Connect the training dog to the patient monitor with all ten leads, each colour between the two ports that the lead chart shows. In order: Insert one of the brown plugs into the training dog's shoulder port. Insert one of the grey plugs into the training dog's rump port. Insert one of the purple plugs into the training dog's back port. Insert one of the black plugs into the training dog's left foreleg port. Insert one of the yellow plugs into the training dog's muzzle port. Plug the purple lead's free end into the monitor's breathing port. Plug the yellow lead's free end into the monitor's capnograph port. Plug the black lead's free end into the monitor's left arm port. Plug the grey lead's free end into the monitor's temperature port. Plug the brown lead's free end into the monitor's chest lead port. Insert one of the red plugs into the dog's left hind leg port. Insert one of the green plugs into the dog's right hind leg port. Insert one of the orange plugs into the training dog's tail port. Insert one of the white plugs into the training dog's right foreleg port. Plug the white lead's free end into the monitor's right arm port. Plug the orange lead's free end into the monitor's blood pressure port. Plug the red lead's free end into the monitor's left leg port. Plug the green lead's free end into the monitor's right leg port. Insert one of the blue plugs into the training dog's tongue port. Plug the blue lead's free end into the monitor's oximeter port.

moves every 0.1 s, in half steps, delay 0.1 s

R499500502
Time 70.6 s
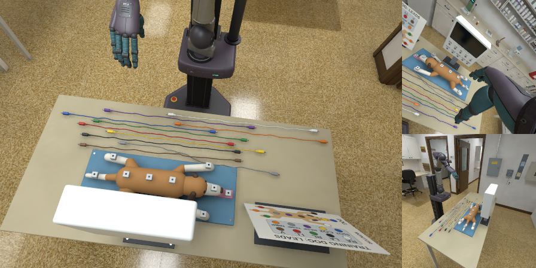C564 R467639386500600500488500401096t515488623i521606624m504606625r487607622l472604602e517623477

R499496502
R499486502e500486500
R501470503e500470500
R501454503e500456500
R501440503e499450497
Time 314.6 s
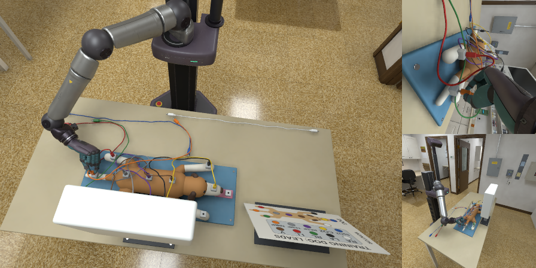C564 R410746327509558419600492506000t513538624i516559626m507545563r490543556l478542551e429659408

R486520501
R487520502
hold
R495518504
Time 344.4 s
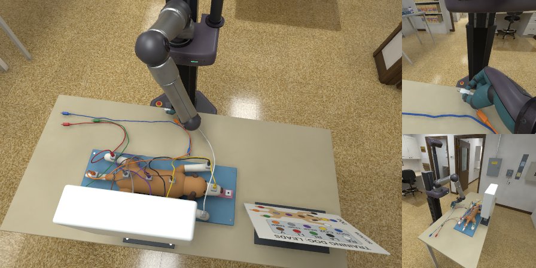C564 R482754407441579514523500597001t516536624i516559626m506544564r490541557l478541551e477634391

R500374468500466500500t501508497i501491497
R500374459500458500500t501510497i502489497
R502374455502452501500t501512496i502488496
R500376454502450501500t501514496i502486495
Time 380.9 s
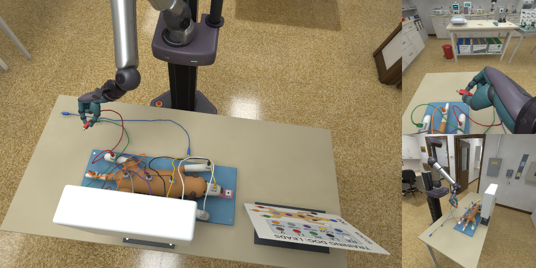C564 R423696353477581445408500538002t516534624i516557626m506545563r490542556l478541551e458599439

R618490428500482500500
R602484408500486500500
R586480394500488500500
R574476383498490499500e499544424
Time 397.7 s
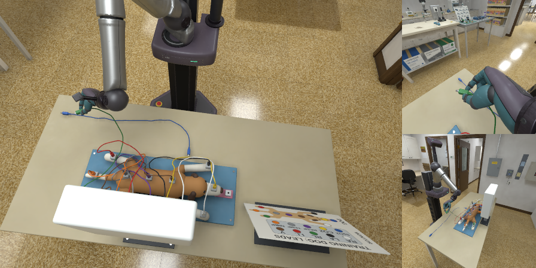C564 R405705373446580473455500589001t516535624i516558626m507545563r490543556l478541551e450607429

R551434441501452498500
R568462435501452498500
R577482431501452498500
R583494429500452500500
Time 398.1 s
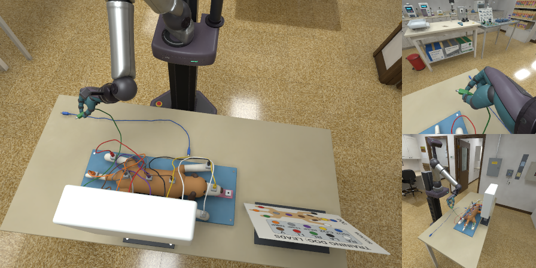C564 R415696362456580460432499573001t516535624i516558626m507545563r490543556l478541551e456602432

R583498429500452500500
R584498427500450500500
R585498426500452500500
R588496423499452497500
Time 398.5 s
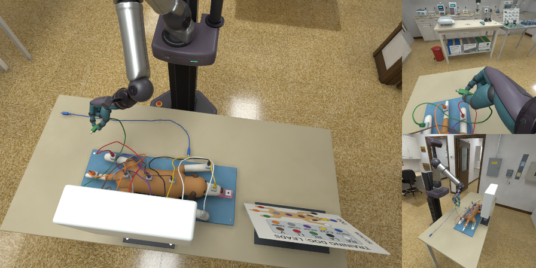C564 R429696349469580450414499552001t516535624i516558626m507545563r490543556l478541551e459602430

R590494420499456497500
R591488413500464500500e506518464
R596484409500474500500t502509498m500500501e507526451
R597480407500482500500
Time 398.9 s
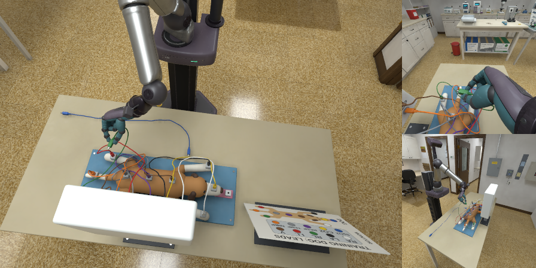C564 R445695335481581444405499532001t516535624i516558626m507545563r490543556l478541551e460604425

R598476406498486499500
R597476407498486499500t501510497i500492497
R597476407500488500500t501511497i500491497
R597480407500488500500t501512496i501489496m500500499l500501500
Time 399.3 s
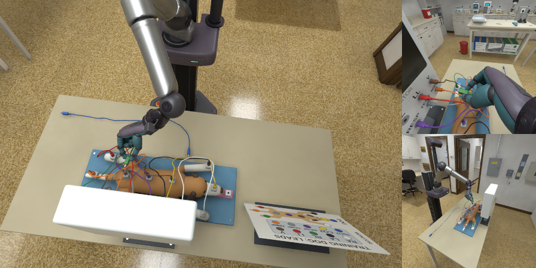C564 R462691319486581443403500524001t517535625i516559626m507545564r490543556l478541551e465610414

R588500407500490500500t501510497i501490497
R567532409498490499500t501512496i502489496
R539554417t501513496i502487496
R517560425t501515495i502485495
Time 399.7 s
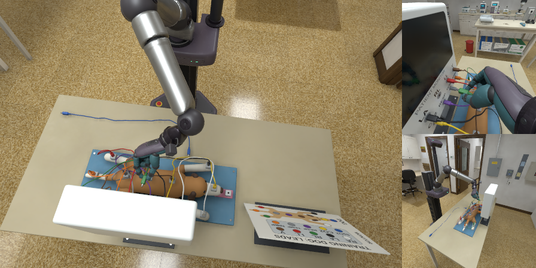C564 R474694303489581443402500519001t517536625i516559626m507545563r490543556l478542551e471620402

R501546444t502517494i503483494
R497526469t502518493i503482493
hold
Rt501513496i502487496l500500499
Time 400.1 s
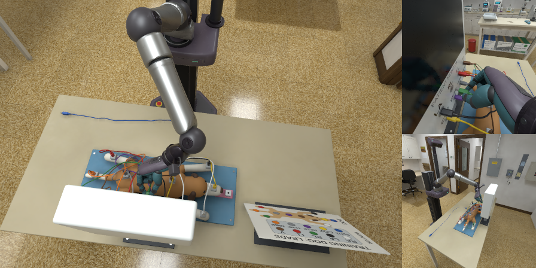C564 R475700296489581442402500519000t517536624i516558626m507545563r490543556l478542551e473627396

Rt500508498i501491497
Rl501500500
hold
hold
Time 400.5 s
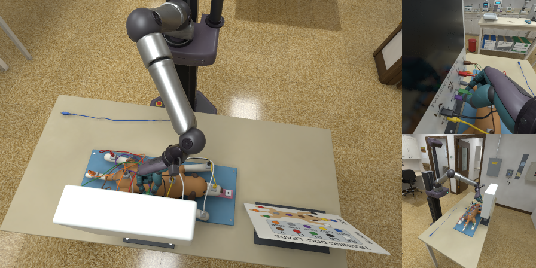C564 R474701296489581442402500519001t517535625i516559626m507545563r490543556l478542551e473627396

hold
R496498503
hold
hold
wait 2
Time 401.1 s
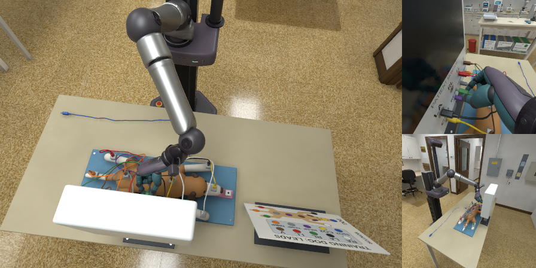C564 R474700296489581442402500519001t517535625i516558626m507545563r490543556l478542551e472627396

R500494496
R500492488
R500492484
R499496486
R498498487
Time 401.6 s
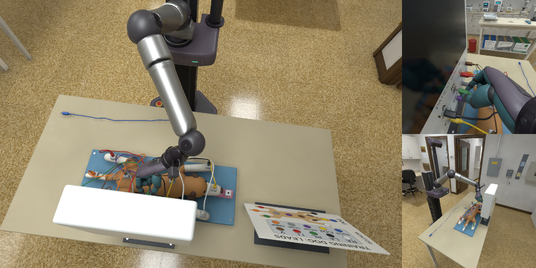C564 R474700293489581442402500519001t517535625i516558626m507545563r490543556l478542551e473628395

R499498490
R498498492
Rt501510497
Rt502512496i502489496
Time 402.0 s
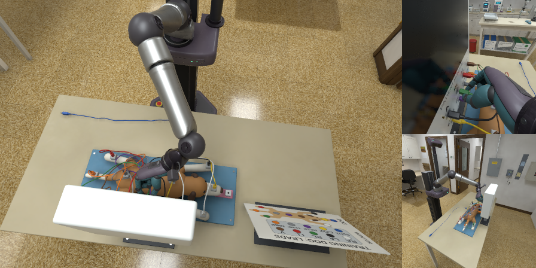C564 R474700292489581442402500519001t515535625i516559626m507545563r490543556l478542551e474629394

Rt502514496i502487496
Rt503515495i503485495
Rt503516494i503483494
Rt503517494i503481493
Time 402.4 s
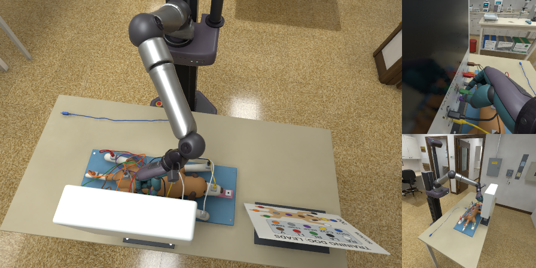C564 R474700292489581442402500519000t516537624i516559626m507545563r490543556l478542551e474630394

Rt504526488i505472487
Rt505534483i507465481
R499498497t506535482
R501498494i508464480
